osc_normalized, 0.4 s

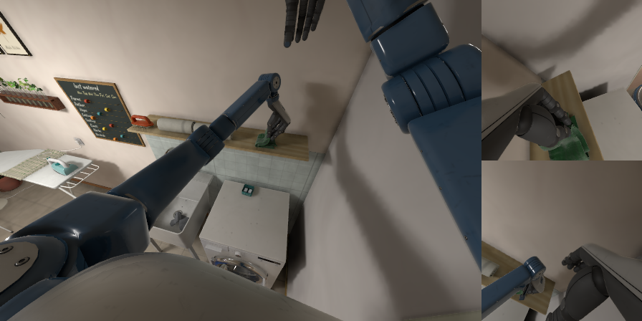R 828 101 1096, 0 0 -100, 100 0 0, 136, tips 21 -16 175, 30 148 177, 6 149 178, -18 150 173, -40 147 146. L 925 131 650, -10 29 -95, -32 90 31, 0, tips 22 -54 177, 33 -73 179, 6 -73 178, -18 -70 172, -39 -73 155. Camera 144 31 1149, 70 26 -67, 34 -94 0

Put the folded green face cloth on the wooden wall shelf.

[0.000, 0.000, 0.000, 0.000, 0.000, 0.000, -1.00, 0.000, 0.000, 0.000, 0.000, 0.000, 0.000, 0.000, 0.000, 0.000, 0.000, 0.000, 0.000, 0.000, 0.000, 0.000, 0.052, -0.045, -0.047, 0.000, 0.000, 0.000, 1.00, 0.000, 0.000, 0.000, 0.000, 0.000, 0.000, 0.000, 0.000, 0.000, 0.000, 0.000, 0.000, 0.000, 0.000, 0.000]
